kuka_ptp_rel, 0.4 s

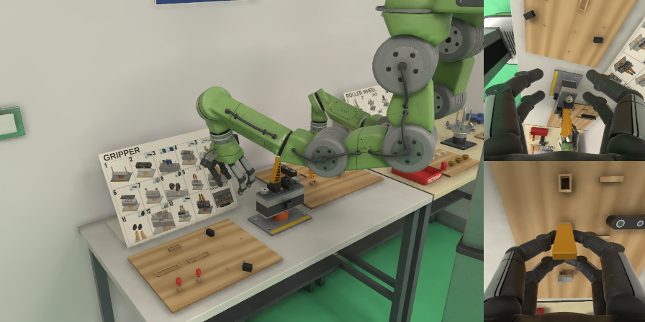R joints 12 6 28 67 135 126 140, 524 -291 95, 0 0 -100, 96 -28 1, 12, tips 19 -13 146, 18 15 146, -18 5 143, -18 -6 143. L joints 12 -10 72 50 133 152 -72, 505 224 230, -1 -27 -96, 100 -4 0, 59, tips 19 38 146, 18 -37 146, -18 -38 146, -18 37 146. Torso joints 821. Base. Camera -190 1054 762, 57 -72 -40, -78 -62 -2

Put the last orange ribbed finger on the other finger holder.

R: PTP_REL {A1 -10.88, A2 -5.99, A3 10.51, A4 4.25, A5 -12.06, A6 17.20, A7 -1.51}
R: GRIP(0.3)
L: PTP_REL {A1 -0.05, A2 0.08, A3 -0.07, A4 -0.02, A5 0.01, A6 -0.03, A7 0.06}
L: GRIP(59.3)
